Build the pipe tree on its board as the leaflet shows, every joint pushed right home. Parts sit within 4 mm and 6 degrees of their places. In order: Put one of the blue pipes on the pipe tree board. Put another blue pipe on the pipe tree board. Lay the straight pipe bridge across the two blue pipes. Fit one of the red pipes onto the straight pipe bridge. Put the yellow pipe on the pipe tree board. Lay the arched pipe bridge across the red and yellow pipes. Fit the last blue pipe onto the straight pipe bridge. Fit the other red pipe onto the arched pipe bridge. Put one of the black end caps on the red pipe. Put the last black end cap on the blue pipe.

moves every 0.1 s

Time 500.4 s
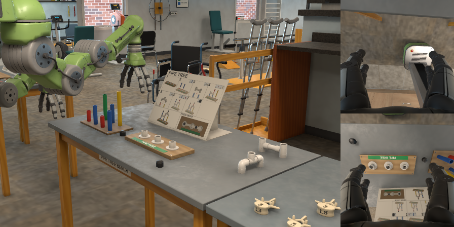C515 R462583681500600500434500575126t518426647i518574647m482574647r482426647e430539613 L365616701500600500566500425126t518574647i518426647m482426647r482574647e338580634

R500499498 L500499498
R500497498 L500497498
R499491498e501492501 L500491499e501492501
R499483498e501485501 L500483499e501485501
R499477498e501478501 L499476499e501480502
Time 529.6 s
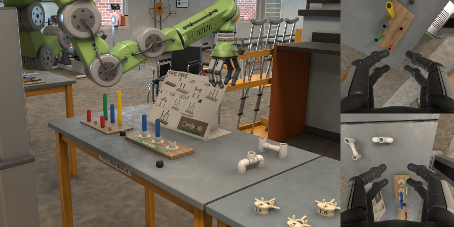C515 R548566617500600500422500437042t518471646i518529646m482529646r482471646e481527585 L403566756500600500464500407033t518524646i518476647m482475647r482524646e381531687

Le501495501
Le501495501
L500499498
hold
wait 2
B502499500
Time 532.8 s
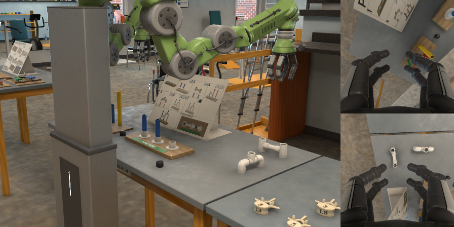C515 R608566647500600500422500437042t518471646i518529646m482529646r482471646e541527615 L464566786500600500464500407033t518524646i518476647m482475647r482524646e441530716

hold
hold
R498510500500499500500
R498523503500498500500
R499537506500497500500
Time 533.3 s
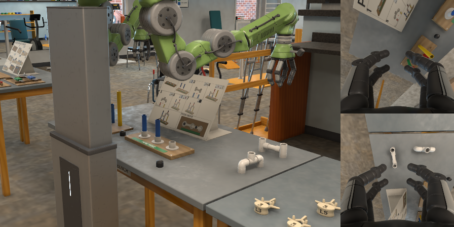C515 R607571647500600500423500436042t518471646i518529646m482529646r482471646e541530615 L463566785500600500464500407033t518524646i518476647m482475647r482524646e441530716

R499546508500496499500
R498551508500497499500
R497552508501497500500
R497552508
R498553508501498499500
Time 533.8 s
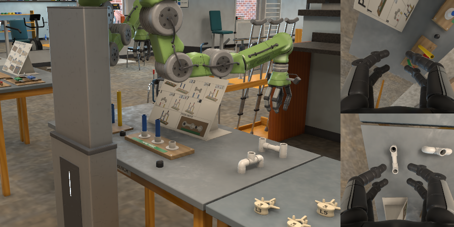C515 R607601653499600500427499432042t518471646i518529646m482529646r482471646e539548617 L463566785500600500464500407033t518524646i518476647m482475647r482524646e441530716

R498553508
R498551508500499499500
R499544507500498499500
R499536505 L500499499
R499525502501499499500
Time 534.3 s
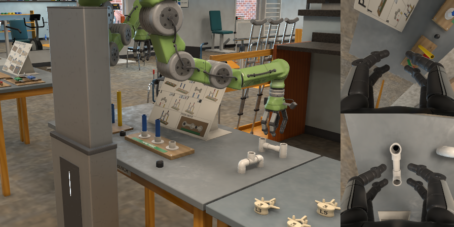C515 R606626657499600499429499430042t518471646i518529646m482529646r482471646e539559619 L463566786500600500464500407033t518524646i518476647m482475647r482524646e441530716

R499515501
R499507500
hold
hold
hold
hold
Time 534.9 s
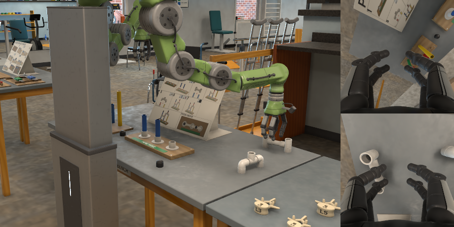C515 R606629657500600500429500429042t518471646i518529646m482529646r482471646e539560619 L463566785500600500464500407033t518524646i518476647m482475647r482524646e441530716

R499492499500501500500
R498484500500503500500
R496480503500505500500
R494480505500507500500
R495485506500506500500
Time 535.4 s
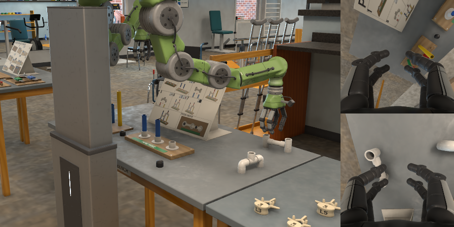C515 R605621659500600500424500435042t518471646i518529646m482529646r482471646e538559619 L463566785500600500464500407033t518524646i518476647m482475647r482524646e441530716

R496491504500504500500
R498495502
R499498499
hold
hold
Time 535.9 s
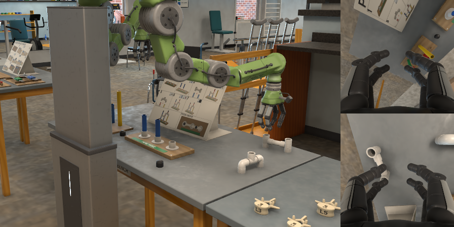C515 R604619660500600500422500437042t518471646i518529646m482529646r482471646e537558620 L463566786500600500464500407033t518524646i518476647m482475647r482524646e441530716

B501500500
B507499500
B518498500
B529498500
B536498500
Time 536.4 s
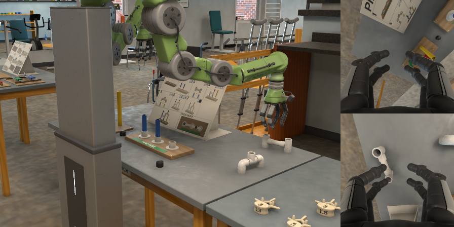C515 R608618663501600500422501437042t518471646i518529646m482529646r482471646e543558624 L468565789501600500464500407033t518524646i518476647m482475647r482524646e447530721

B536497500
B530497500
B518498500
hold
hold
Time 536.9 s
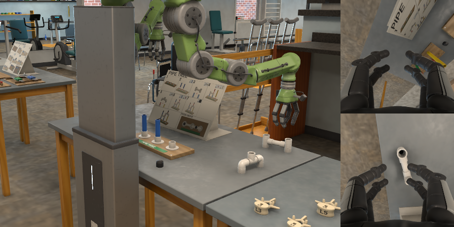C515 R622620673500600500422499437042t518471646i518529646m482529646r482471646e553558631 L482567799499600499464499407033t518524646i518476647m482475647r482524646e457530727

hold
hold
hold
hold
hold
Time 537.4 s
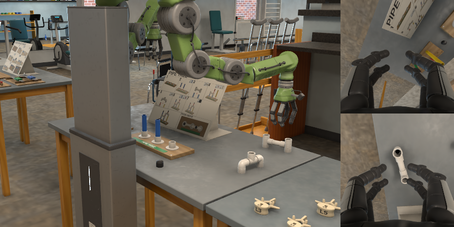C515 R620619672500600500422500437042t518471646i518529646m482529646r482471646e554558632 L479566797500600500464500407033t518524646i518476647m482475647r482524646e457530728

hold
hold
hold
R495504501500503500500
R495513506500505500500 L501500500
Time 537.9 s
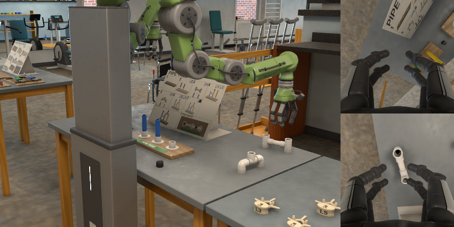C515 R619619672500600500421500439042t518471646i518529646m482529646r482471646e553558631 L479566797500600500464500407033t518524646i518476647m482475647r482524646e457530728

R495518507500506500500
R495519506500506500500
R495515502501505500500
R497509499
R498504498
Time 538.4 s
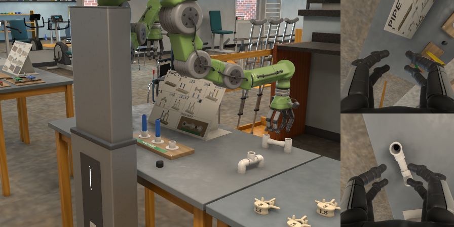C515 R617628675500600500416500446042t518471646i518529646m482529646r482471646e552562632 L480566797500600500464500407033t518524646i518476647m482475647r482524646e457530728

hold
hold
R500500499500501500500
hold
hold
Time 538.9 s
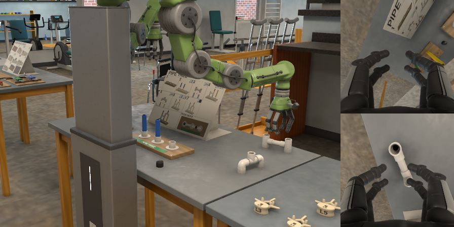C515 R617629674500600500415500447042t518471646i518529646m482529646r482471646e552562632 L479566797500600500464500407033t518524646i518476647m482475647r482524646e457530728

hold
hold
R498499498500496500500
R497501497500493500500
R497502496500492500500
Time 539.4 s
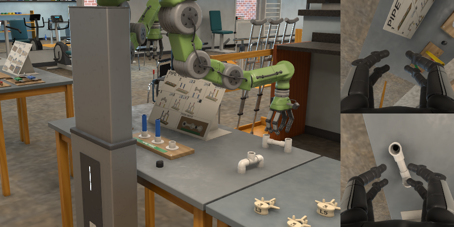C515 R616629674500600500418500442042t518471646i518529646m482529646r482471646e551562632 L479566797500600500464500407033t518524646i518476647m482475647r482524646e457530728

R498501496500492500500
R498501497500492500500
R497502497500491500500
R496501496500491500500
R497501496500492500500
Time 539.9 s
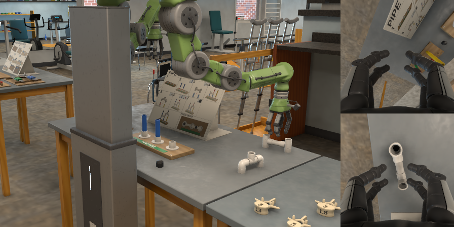C515 R615630673500600500429500430042t518471646i518529646m482529646r482471646e550563631 L479566797500600500464500407033t518524646i518476647m482475647r482524646e457530728

R497501496500492500500
R497502496500491500500
R497504497500492500500
R498506497500494500500
R498513498500496500500
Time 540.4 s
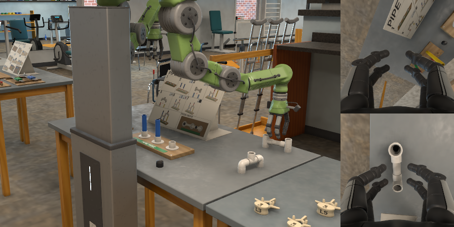C515 R614632671500600500440500420042t518471646i518529646m482529646r482471646e549564630 L479566797500600500464500407033t518524646i518476647m482475647r482524646e457530728

R499520499
R500520499
R500516499
R500508499
hold
